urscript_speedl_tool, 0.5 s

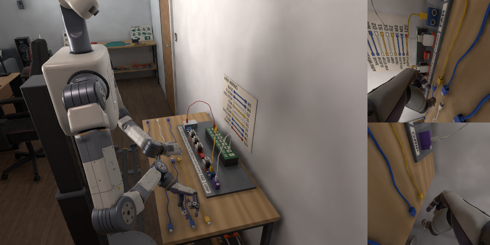R 2 793 678, 19 71 -68, 97 -3 24, 11, tips 15 28 124, 15 65 125, 6 43 74, -10 40 66, -21 39 60. L -92 792 1090, -11 70 70, -98 3 -19, 12, tips 15 -28 124, 15 -66 125, 6 -43 74, -10 -40 66, -21 -39 59. Base. Camera 850, -2 48 88, 100 4 0

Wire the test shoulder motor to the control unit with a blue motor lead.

speedl(in_tool([0.057, 0.001, 0.037, 0.00, 0.00, 0.00]), a=5) # right
rq_move(224) # right
set_thumb([0.000, 0.000, 0.000]) # right
set_index([0.000, 0.000, 0.000]) # right
set_middle([0.000, 0.000, 0.000]) # right
set_ring([0.000, 0.000, 0.000]) # right
set_little([0.000, 0.000, 0.000]) # right
speedl(in_tool([0.057, 0.001, 0.042, 0.01, 0.00, 0.01]), a=5) # left
rq_move(226) # left
set_thumb([0.000, 0.000, 0.000]) # left
set_index([0.000, 0.000, 0.000]) # left
set_middle([0.000, 0.000, 0.000]) # left
set_ring([0.000, 0.000, 0.000]) # left
set_little([0.000, 0.000, 0.000]) # left
set_base([0.000, 0.000, 0.000])
